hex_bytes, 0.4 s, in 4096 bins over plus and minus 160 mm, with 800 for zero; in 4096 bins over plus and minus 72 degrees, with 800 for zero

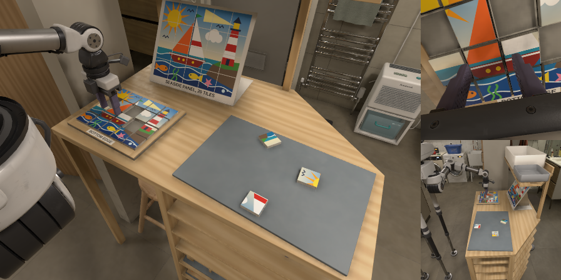R -320 493 663, 0 100 0, 82 0 -57, 54. Base. Camera 539, 0 69 72, 100 1 0

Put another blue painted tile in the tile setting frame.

8F7C697917FF802AC9819800800800
